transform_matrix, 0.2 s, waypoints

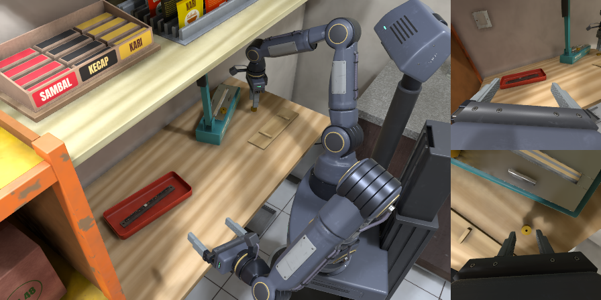R 408 -399 53, 0 0 -100, 46 -89 0, 42. L 365 294 153, 81 -58 -13, -59 -76 -27, 110. Base. Camera 176 830 998, 20 -69 -70, -96 -28 0
right matrix: 0.886 0.463 0.000 0.408 0.463 -0.886 0.004 -0.399 0.002 -0.003 -1.000 0.053; gripper: 0.042
left matrix: -0.058 -0.588 0.807 0.365 -0.299 -0.761 -0.576 0.294 0.952 -0.275 -0.132 0.153; gripper: 0.110
base: 0.000 0.000 0.000

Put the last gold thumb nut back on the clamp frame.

right matrix: 0.875 0.485 0.001 0.406 0.485 -0.875 0.000 -0.401 0.001 0.000 -1.000 0.052
left matrix: -0.059 -0.587 0.807 0.365 -0.299 -0.761 -0.576 0.294 0.952 -0.275 -0.131 0.153
